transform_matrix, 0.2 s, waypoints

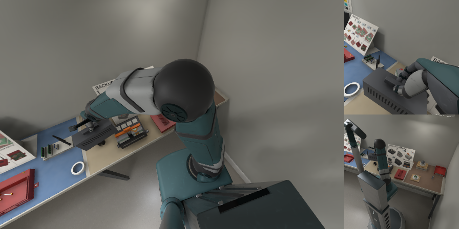R 367 478 1053, -17 35 -92, 89 45 0, 11, tips 17 34 124, 21 60 125, 4 60 125. Base. Camera 8 154 1570, 53 -15 -84, -27 -96 0
matrix: -0.418 0.892 -0.173 0.367 0.822 0.453 0.346 0.478 0.387 0.002 -0.922 1.053; gripper: 0.011; thumb: 0.017 0.034 0.124; index: 0.021 0.060 0.125; middle: 0.004 0.060 0.125
base: 0.000 0.000 0.000

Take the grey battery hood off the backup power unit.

matrix: -0.458 0.869 -0.187 0.362 0.798 0.495 0.346 0.625 0.393 0.009 -0.920 1.053; gripper: 0.000; thumb: 0.017 0.046 0.120; index: 0.021 0.052 0.122; middle: 0.004 0.057 0.123
